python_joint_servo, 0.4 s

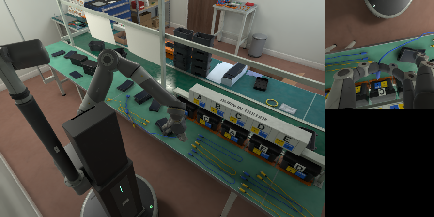R joints 77 38 -67 115 -105 -70 37, -225 -414 925, 9 -18 -98, 98 -16 12, 0, tips 0 -14 158, 30 97 175, 0 7 161, -30 97 175. Torso joints 705. Base. Camera -714 204 1868, 52 -53 -68, -73 -68 -3
arm.servo_j([1.347, 0.665, -1.173, 1.999, -1.829, -1.229, 0.645])
arm.gripper.move(0.000)
arm.move_thumb(0.000, -0.014, 0.158)
arm.move_index(0.030, 0.097, 0.175)
arm.move_middle(0.000, 0.007, 0.161)
arm.move_ring(-0.030, 0.097, 0.175)
torso.move(0.705)
base.move(0.000, 0.000, 0.000)

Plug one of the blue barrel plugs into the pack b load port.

arm.servo_j([1.260, 0.686, -1.096, 1.951, -1.813, -1.249, 0.727])
arm.move_thumb(0.000, -0.010, 0.156)
arm.move_middle(0.000, 0.001, 0.157)
arm.move_ring(-0.030, 0.098, 0.175)
